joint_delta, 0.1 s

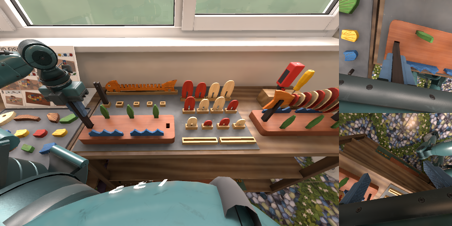R joints 143 83 -110 118 -68 115 -31, 312 -380 985, 1 0 -100, -94 35 -1, 110. L joints 104 105 -94 122 92 -100 41, 281 462 848, 0 0 -100, 39 -92 0, 14. Torso joints 243. Base. Head 22 45. Camera 105 31 1173, 66 27 -71, 38 -93 0

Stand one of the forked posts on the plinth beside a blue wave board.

L497501497501497505499486 B500500500
